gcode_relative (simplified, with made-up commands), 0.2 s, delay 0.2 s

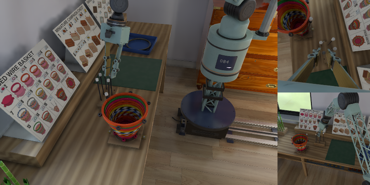R 648 -670 201, 32 -10 -94, -30 -96 0, 27. Base. Camera 1506 -341 859, -74 -15 -66, -20 98 0

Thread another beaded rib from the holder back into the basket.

G91 G1 X0.0 Y-0.1 Z-0.5 A0.1 B0.1 C0.0 S0.0
